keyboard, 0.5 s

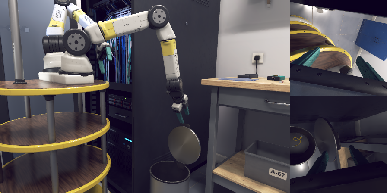R 246 313 1156, 34 82 47, 55 -57 61, 63. L -237 1 1184, 26 76 -59, 50 -63 -59, 109. Camera 988, 0 16 99, 100 -1 0

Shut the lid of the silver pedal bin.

R> f22 w22 k3 q2 l1 L> a4 f1 w8 j1
